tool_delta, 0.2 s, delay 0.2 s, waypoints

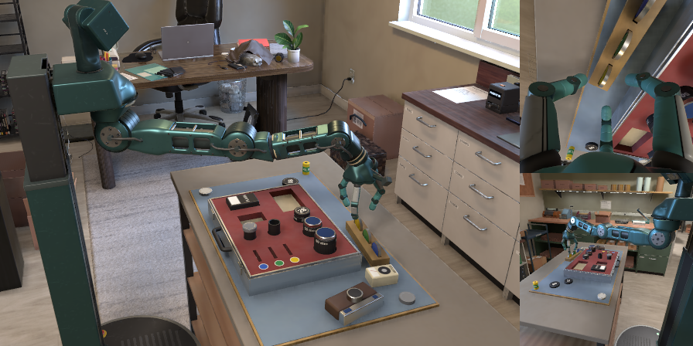R 274 786 1327, 2 100 0, -99 2 -17, 66, tips 0 -41 152, 36 21 152, -36 21 152. Base. Camera 885, -1 45 89, 100 1 0

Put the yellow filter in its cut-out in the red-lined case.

R500498501501500500501t500500500i500501500m500500500 B500500500
